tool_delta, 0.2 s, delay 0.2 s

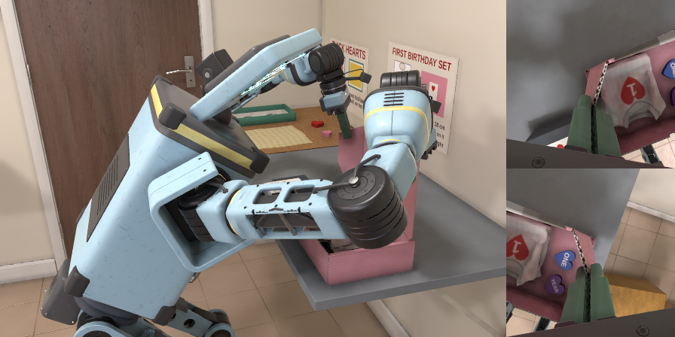R 316 420 963, 21 96 20, 71 -1 -70, 3. L 240 420 1269, 28 96 -9, -32 0 -95, 2. Base. Camera 672, -1 37 93, 100 4 0

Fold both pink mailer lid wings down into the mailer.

R501489500490499531502 L502512500510500469502 B500500500
